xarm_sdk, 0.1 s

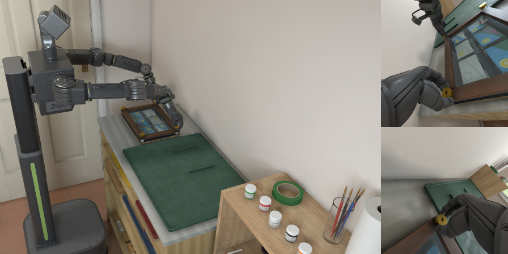R 639 -153 896, 0 0 -100, 42 -91 1, 20, tips 11 22 105, 20 55 106, 5 54 106, -8 36 47, -19 35 43. L 636 157 896, 0 0 -100, -40 92 0, 19, tips 13 -23 104, 20 -54 105, 5 -55 105, -8 -36 47, -18 -35 42. Base. Camera -143 -1773 2000, 40 75 -52, 90 -44 6
right.set_servo_cartesian([639.3, -153.2, 895.9, 179.7, -0.1, 24.8])
right.set_gripper_position(215)
right.move_thumb(11.5, 21.5, 104.8)
right.move_index(19.5, 54.9, 105.7)
right.move_middle(5.0, 54.2, 106.0)
right.move_ring(-8.1, 35.6, 46.9)
right.move_little(-18.7, 35.2, 42.6)
left.set_servo_cartesian([636.3, 157.0, 896.1, 180.0, -0.1, -156.3])
left.set_gripper_position(205)
left.move_thumb(12.6, -22.6, 104.4)
left.move_index(20.0, -54.2, 105.0)
left.move_middle(5.1, -55.1, 105.1)
left.move_ring(-8.1, -36.2, 46.6)
left.move_little(-18.4, -35.3, 42.3)
base.move(0.0, 0.0, 0.0)

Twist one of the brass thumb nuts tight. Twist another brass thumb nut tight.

right.set_servo_cartesian([639.6, -152.5, 895.0, 180.0, 0.4, 44.8])
right.set_gripper_position(239)
right.move_thumb(11.8, 21.1, 104.8)
right.move_index(19.5, 56.9, 105.7)
right.move_middle(5.0, 56.2, 106.0)
right.move_ring(-8.2, 35.8, 46.8)
right.move_little(-18.5, 35.3, 42.6)
left.set_servo_cartesian([637.8, 157.7, 896.0, 179.6, 0.1, -135.8])
left.set_gripper_position(228)
left.move_thumb(12.9, -22.5, 104.3)
left.move_index(20.0, -56.2, 105.0)
left.move_middle(5.6, -56.7, 104.9)
left.move_ring(-8.2, -36.3, 46.5)
left.move_little(-18.1, -35.3, 42.3)
base.move(0.0, -0.1, 0.0)
